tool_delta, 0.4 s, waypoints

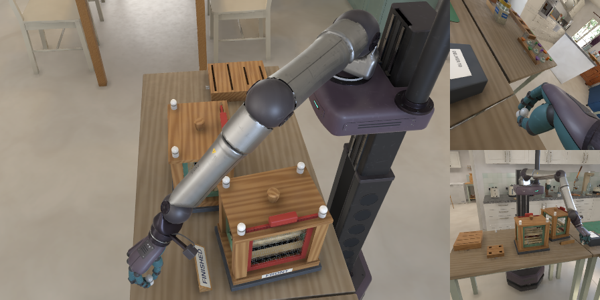R -200 1010 505, 0 100 0, -81 0 -59, 11, tips 15 33 124, 24 58 126, 6 59 125, -10 40 59, -21 39 54. Base. Camera 1915, 0 72 70, 100 0 0

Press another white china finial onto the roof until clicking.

R501500389500500501489t502515495i498490496m500493497r500501497l500501498 B500500500
